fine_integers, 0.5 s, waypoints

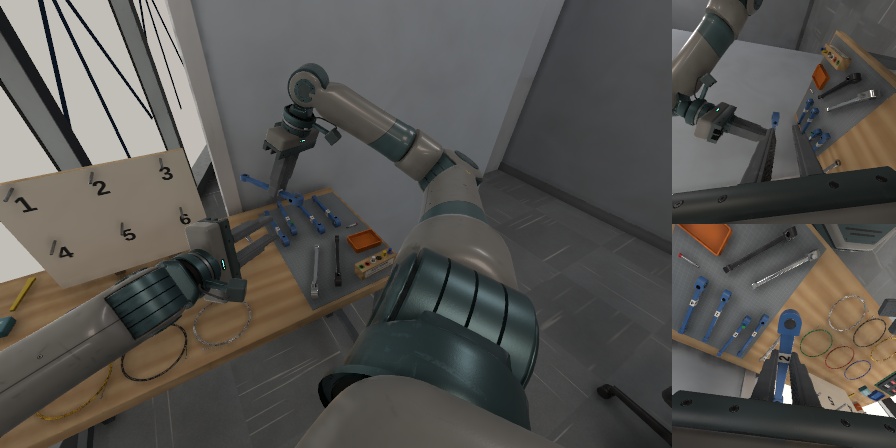R 503 -568 234, 34 13 -93, 8 98 17, 19. L 423 -422 243, 7 -96 -29, -24 26 -93, 28. Camera 93 -81 626, 35 -69 -63, -89 -45 0
50305,-56782,23380,1463,27898,2164,1868,42303,-42173,24271,3666,-24217,18190,2809

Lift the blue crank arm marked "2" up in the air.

51256,-45581,29677,-2257,27337,3716,0,51879,-38511,30577,2083,-26529,20649,2809
